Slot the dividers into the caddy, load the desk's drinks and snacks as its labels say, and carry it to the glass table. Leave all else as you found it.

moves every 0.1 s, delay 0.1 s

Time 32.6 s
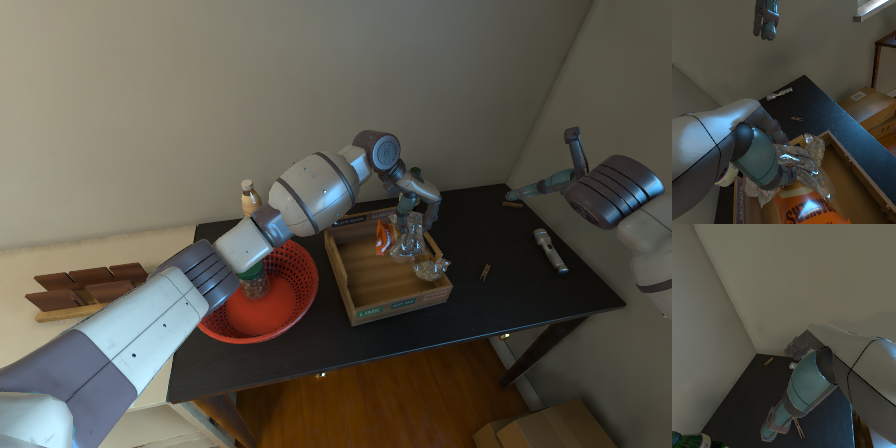C544 R614607387479571568596500529119t521486652i530630654m506630655e654597243 L554645394502600492402500479026t521473654i530427655m506425656e439615329 E512544

hold
hold
hold
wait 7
R496506505494498505500t500503501i500497501m500496500
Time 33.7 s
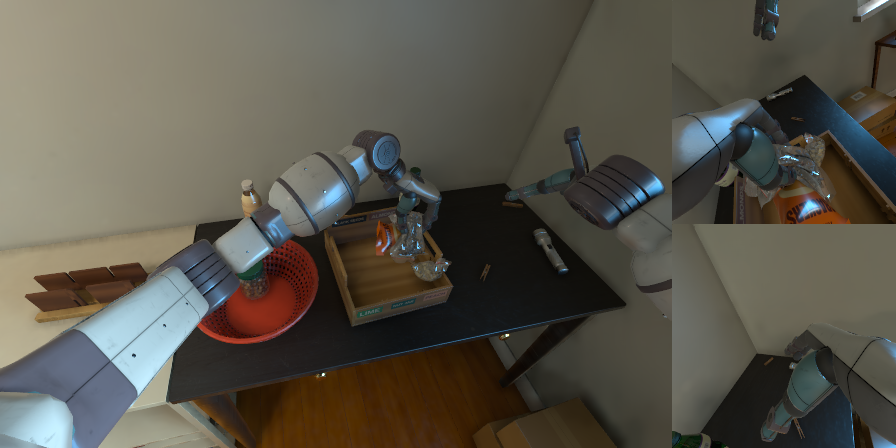C544 R614607387479571568596500529119t521486652i530630654m506630655e654597243 L554645394502600492402500479026t521473654i530427655m506425656e439615329 E512544

R492513510489496509500t500506501i500493501m500493500
R489517514486494511500t500510501i500490501m500490500
R489518514486494512500t500510500i500490500m500490500
R489516513486494512500t500510500i500491500m500490500
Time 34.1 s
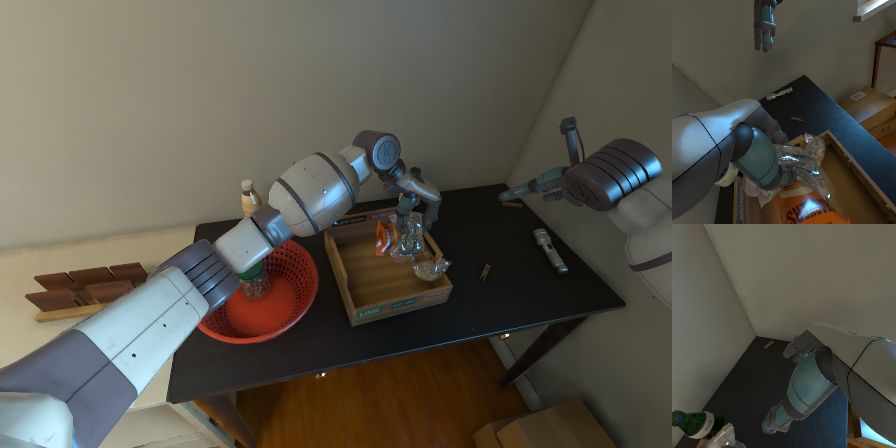C544 R609614392464577553592520534102t522497653i530618655m506620654e651598250 L554645394502600492402500479026t521473654i530427655m506425656e439615329 E512544

R490516512486494511500t500510500i500491500m500490500
R490516513486494511500t500511500i500490500m500489500e489497526
R490517514486495512500t500511500i500490500m500489500
R490517514486495512500t500511500i500490500m500489500
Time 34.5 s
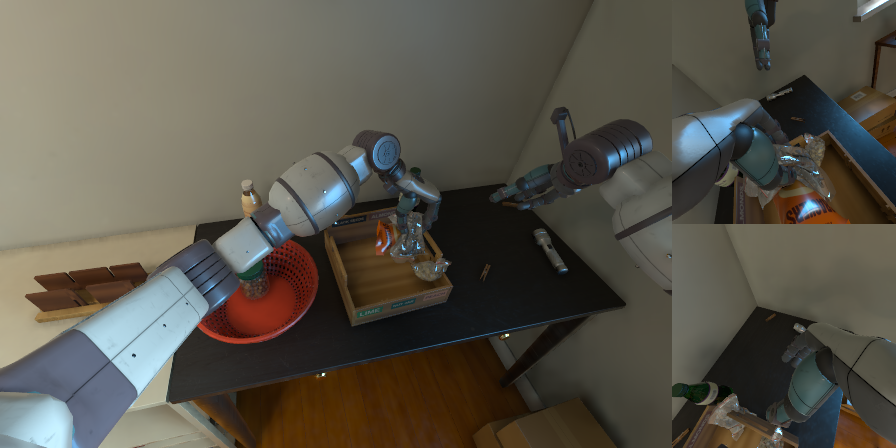C544 R604621397447578533584542535076t522510653i530606655m506606654e646597261 L554645394502600492402500479026t521473654i530427655m506425656e439615329 E512544

R489518513486494511500t500511500i500489500m500489500
R489517514486494511500t500510500i500489500m500489500
R489517514486494511500t500509500i500489500m500489500 L500497500
R489517514486495511500t500509500i500495500m500495500
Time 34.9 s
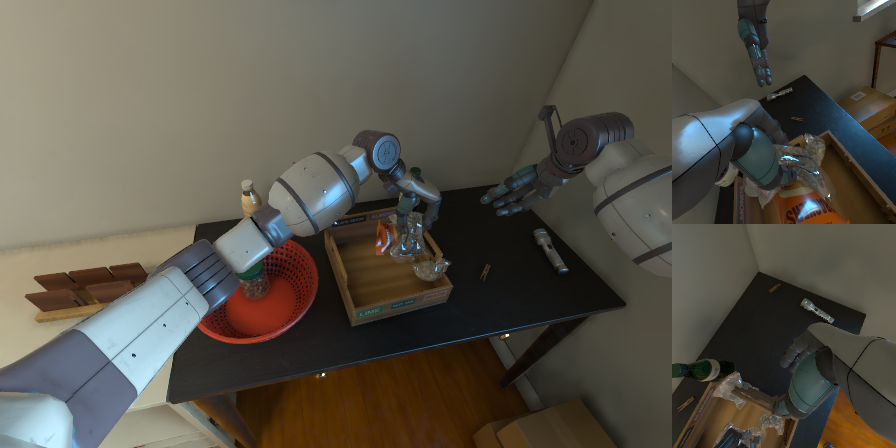C544 R599629401432573512572562532049t522522653i530592655m506592655e638598273 L554645394502600492402500479026t521473654i530427655m506425656e439615329 E512544

R490518514486495511500t500502500i500495500m500495500
R490518514487494511500t500502500
R489520514487494511500t500502500i500497500m500499500
R487523514487495511500t501512498i500491498m500496499
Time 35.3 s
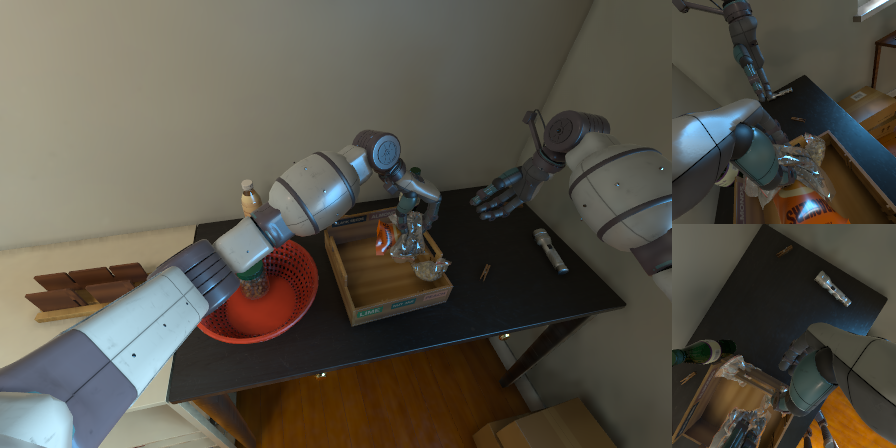C544 R594637406421561492558578523040t522527653i530587655m506588655e626596287 L554645394502600492402500479026t521473654i530427655m506425656e440615329 E512544

R485526514487495511500t500502500i500500499m500499500
R484532510489496509500i500502500m500501500
R483537505492497506500m500502501 Lt500495499
R484540500m500501500
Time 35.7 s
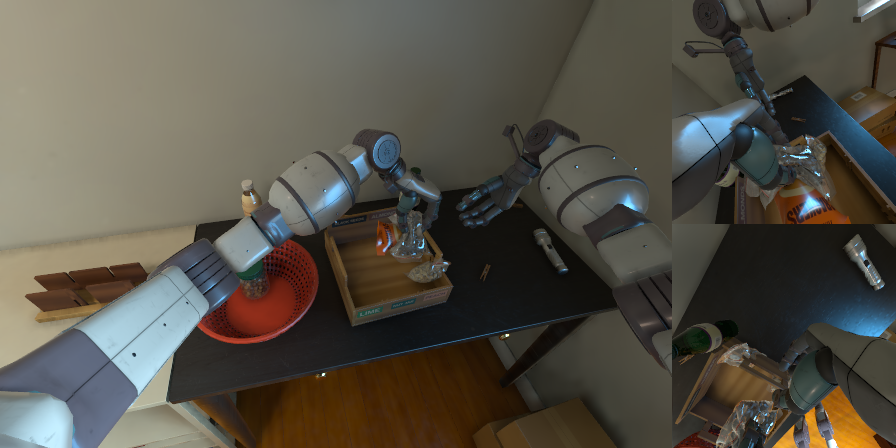C544 R586649409415547477545588513037t522529653i530586654m506587654e611593302 L554644394502600492402500479024t521472654i530428655m506426655e440615329 E512544

R487535498
R493521497
R498508498
hold
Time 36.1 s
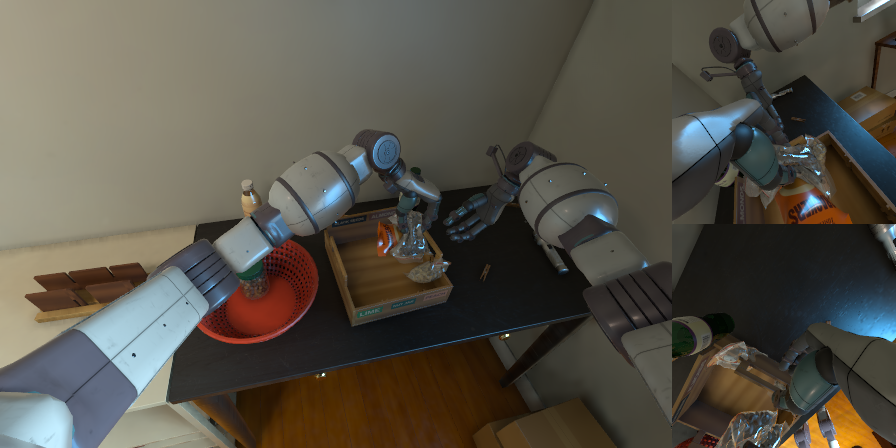C544 R582659408415547477545588512038t521529653i530587654m506587654e607597302 L554644394502600492402500479024t521471654i530428655m506426655e440615329 E512544

R500500500
hold
hold
hold
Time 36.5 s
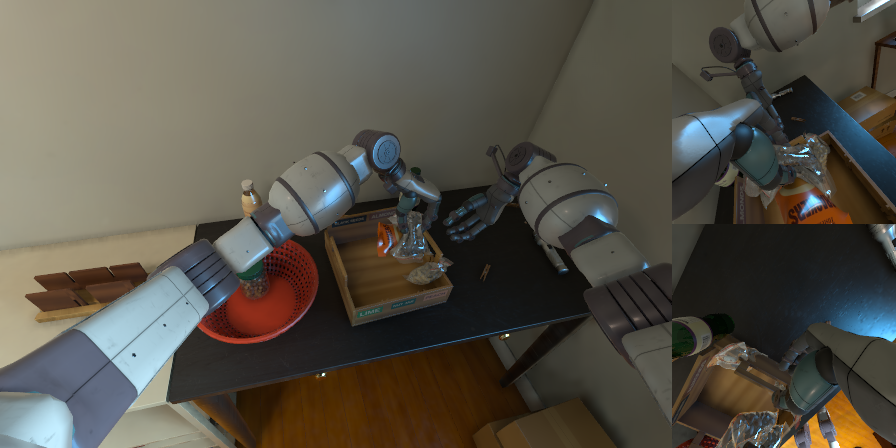C544 R583659408415547477545588512038t521529653i530587654m506587654e607597302 L554644394502600492402500479023t521471654i530428655m506426655e440615329 E512544

hold
hold
hold
hold
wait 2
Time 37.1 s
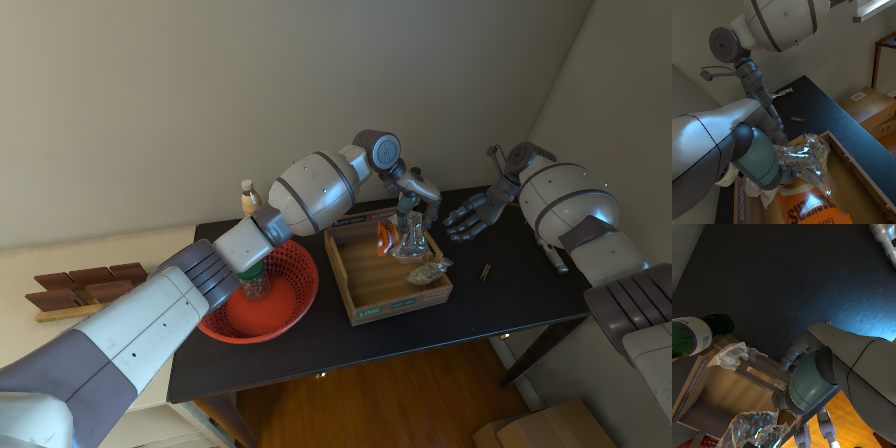C544 R583659408415547477545588512038t521529653i530587654m506587654e607597302 L554644394502600492402500479023t521471654i530428655m506426655e440615329 E512544

hold
hold
hold
hold
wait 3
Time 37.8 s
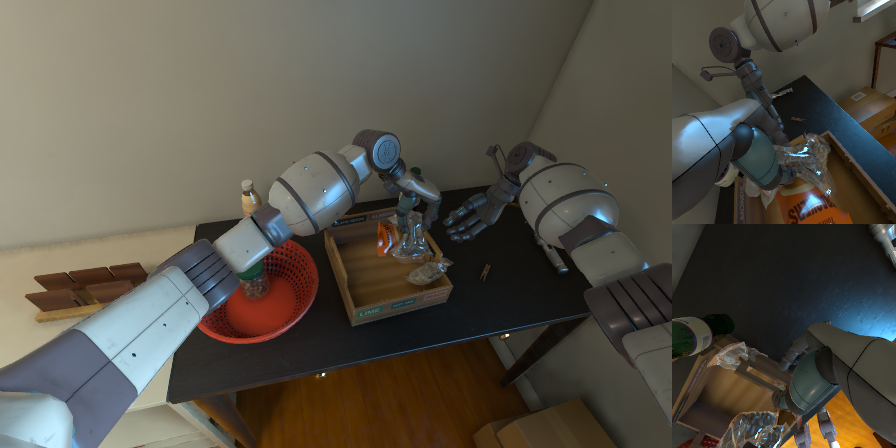C544 R583659408415547477545588512038t521529653i530587654m506587654e607597302 L554644394502600492402500479023t521471654i530428654m506426655e440615329 E512544

hold
hold
R490506497500499500500 L490480498
R481512494e501511493 L479463497500498500500e479489505
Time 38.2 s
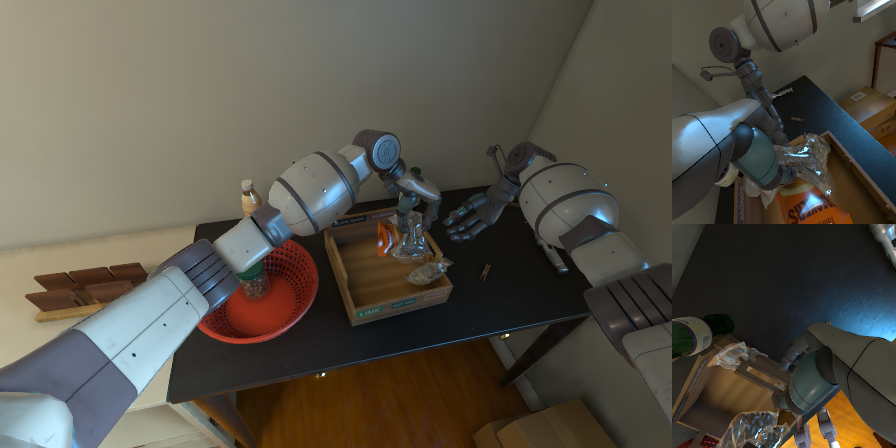C544 R581659408415547477545588513038t521529653i530587654m506587654e607597301 L553642393502600492402500479023t521471654i530428654m506426655e438614329 E512544

R476514492501499500500 L469459503499492499500e471489503
R479511493 L464475510498487498500m500503499e470495498
R482511492 L465488516498483498500
R485510493 L469496518498482498500
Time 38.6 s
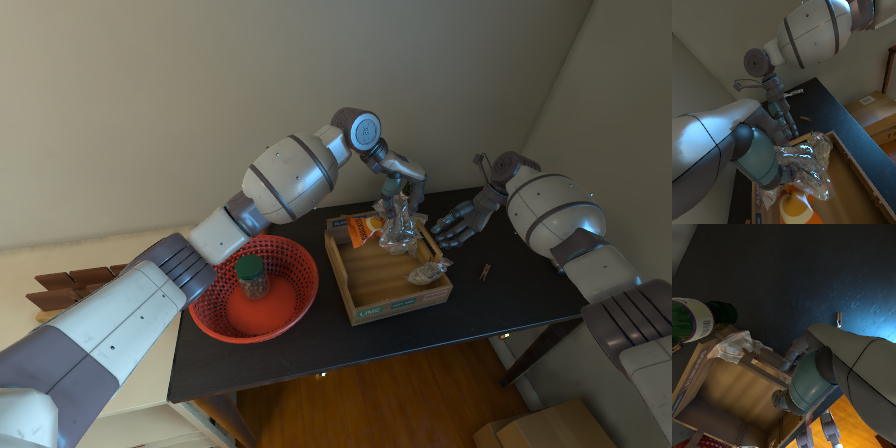C544 R573665405415547476545588514038t521529653i530587654m506587654e608603298 L540631397506599491407502463022t521471654i530429654m506427655e427612330 E512544

R487509494 L472498519498481498500
R487507494 L472499519498482498500
R491504495 L471501519498482498500
L471501519499481498500
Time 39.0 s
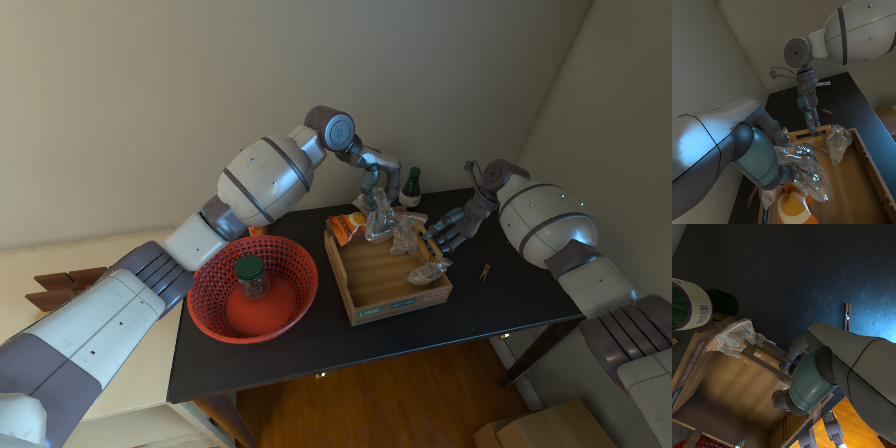C544 R568668403415547477545588514038t521529653i530587654m506587654e608607295 L528631405512599490420503441022t521471654i530429654m506427655e418614326 E512544

L470500519499481498500
L472501518498482497500
L472501518498482497500
L472501518499481498500
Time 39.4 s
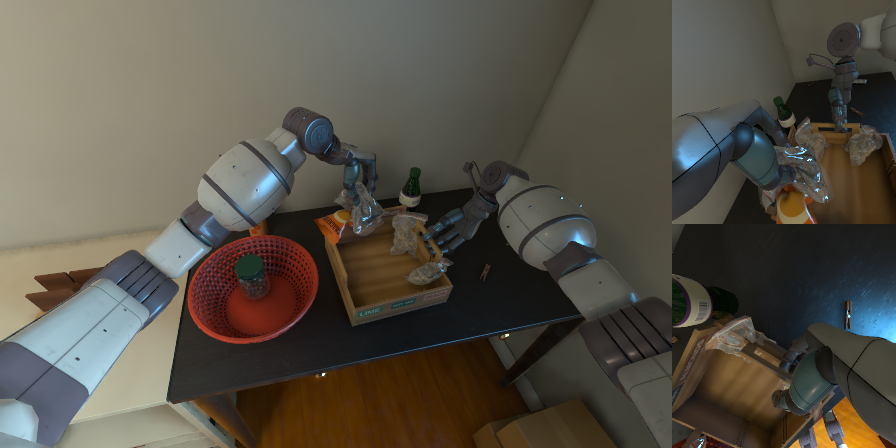C544 R568668403415547477545588514038t521529653i530587654m506587654e608607295 L517631413518598491438505421022t521471654i530429654m506427655e412616322 E512544

L471500518499481499500
L471500518499481498500
L472501518498482498500
L472502518498482498500
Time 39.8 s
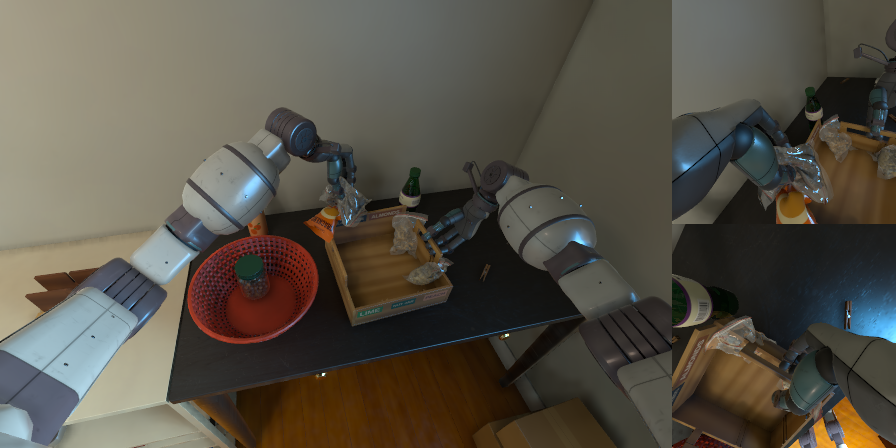C544 R568668403415547477545588514038t521529653i530587654m506587654e608607295 L505632420523597495462504408022t521471654i530429654m506427655e408617320 E512544

L472500519498481498500
L472500518499481498500
R500500500 L472501517499481498500
L472502517499481498500
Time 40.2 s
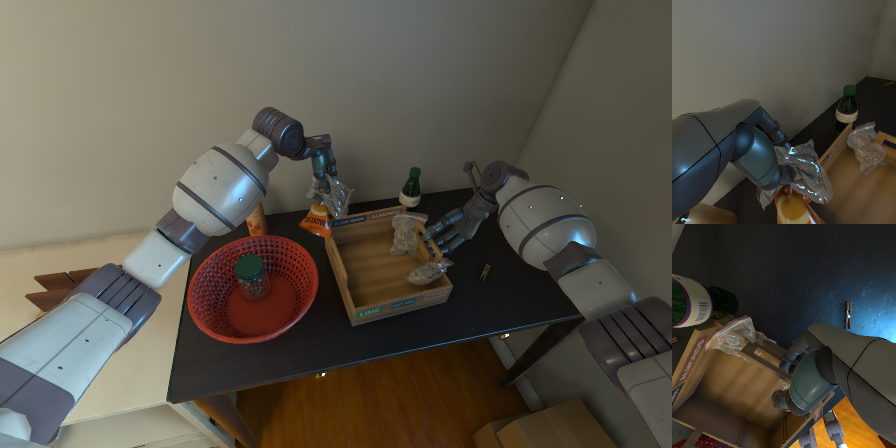C544 R568668403415547477545588514038t521529653i530587654m506587654e608607295 L494632428528596499488503401022t521470654i530429654m506427655e406618318 E512544

L472505518498482498500e497500499
L473509518498482498500
L478520515499485499500
L484531510499489500500
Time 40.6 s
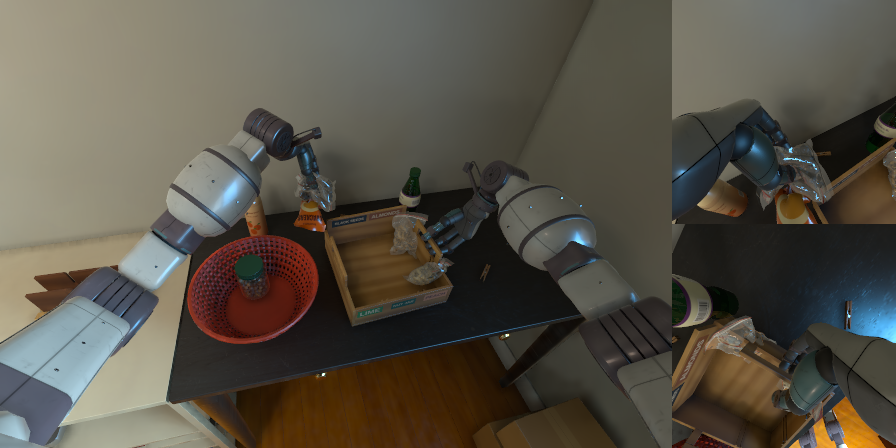C544 R568668403415547477545588514038t521529653i530587654m506587654e608607295 L483636436531595504513500401022t521470654i530429654m506427655e406619316 E512544

L492537505500494500500
L497536501
L501523500
L501509499
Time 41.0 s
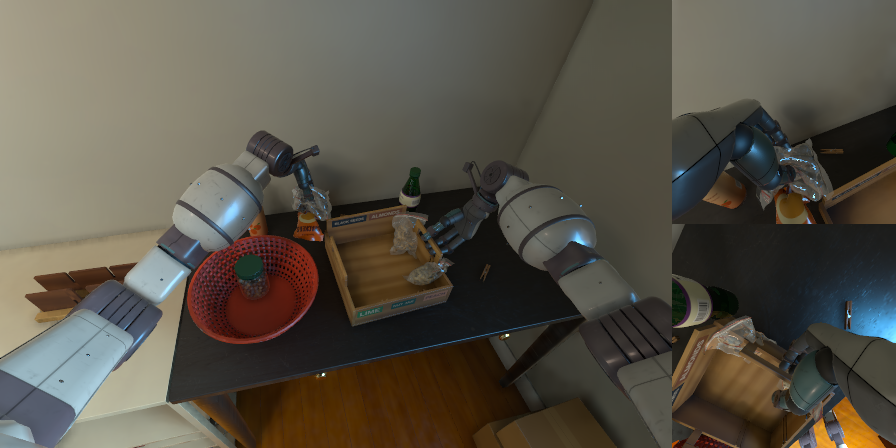C544 R568668403415547477545588514038t521529653i530587654m506587654e608607295 L481650437530595505518500402022t521470654i530429654m506427655e407624313 E512544

L501499500500500500500
L500499499
hold
hold
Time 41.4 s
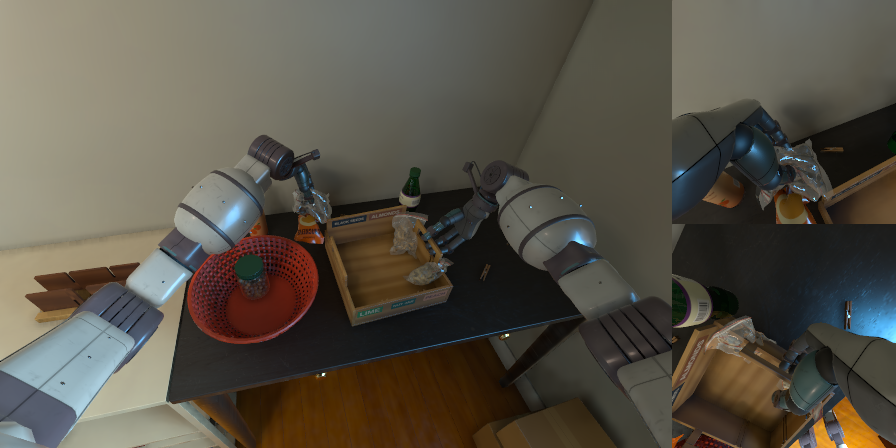C544 R568668403415547477545588514038t521529653i530587654m506587654e608607295 L481650437530595506518500402022t521470653i530429654m506427655e407624313 E512544

hold
hold
hold
hold
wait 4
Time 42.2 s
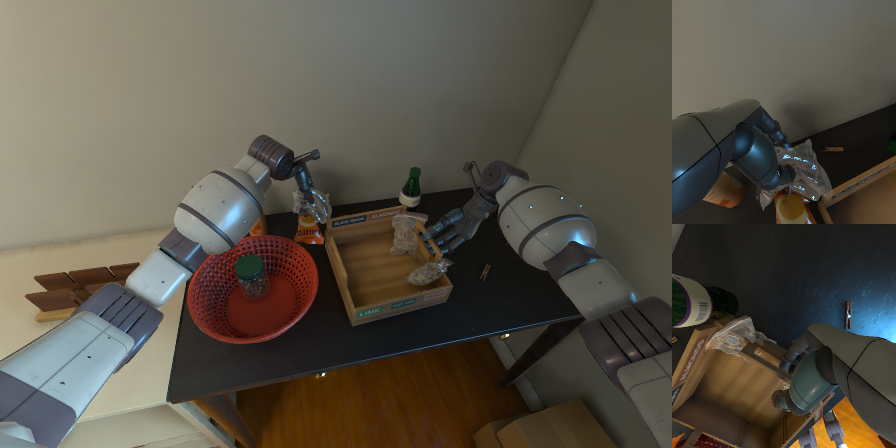C544 R568668403415547477545588514038t521529653i530587654m506587654e608607295 L481650437530595506518500402022t521470653i530429654m506427655e407624313 E512544

hold
hold
hold
hold
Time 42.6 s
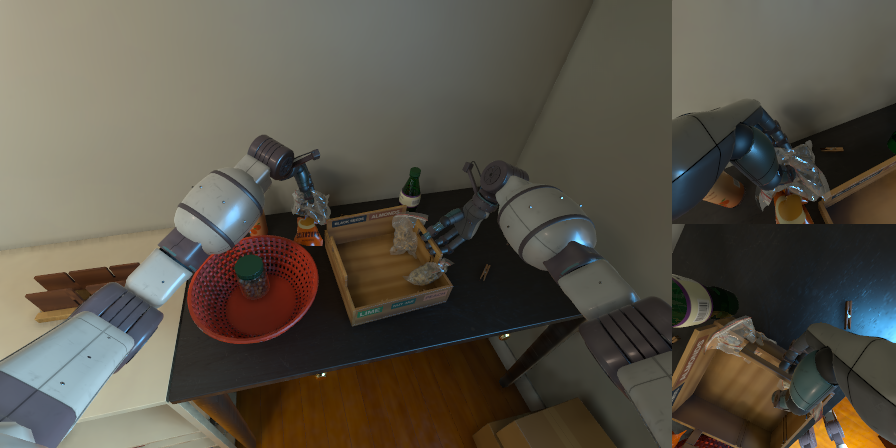C544 R568668403415547477545588514038t521529653i530587654m506587654e608607295 L481650437530595506518500402021t521470653i530429654m506427655e407624313 E512544

hold
hold
hold
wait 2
Rt500502500i500499500m500499500
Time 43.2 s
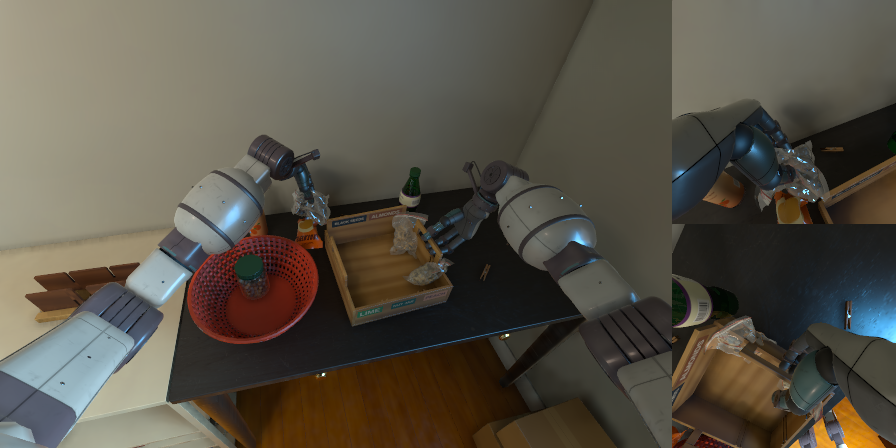C544 R568668403415547477545588514038t521529653i530587654m506587654e608607295 L481650437530595506518500402021t521470653i530429654m506427655e407624313 E512544

Rt500506500i500496500m500496500
hold
Rt500505500i500495500m500495500
Rt500504500i500495500m500495500
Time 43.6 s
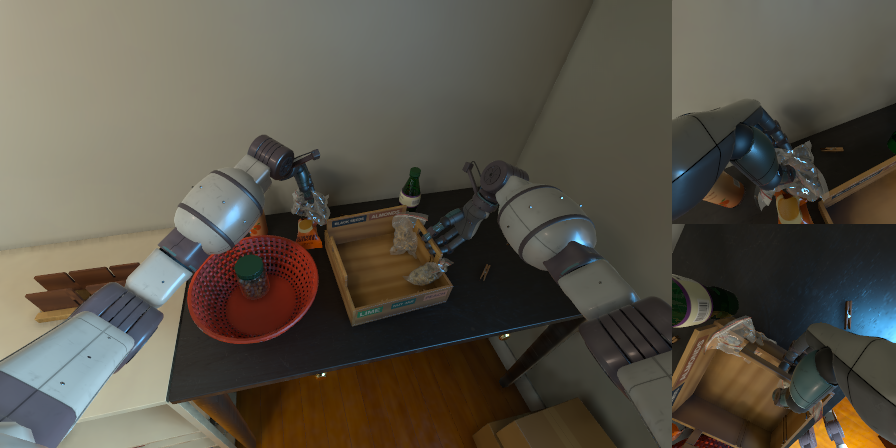C544 R568668403415547477545588514029t522534653i530583654m506584654e608607295 L481650437530595506518500402021t521470653i530429654m506427655e407624313 E512544

Rt500504500i500495500m500495500
Rt500504500i500495500m500495500
Rt500504500i500495500m500495500
Rt500504500i500495500m500495500
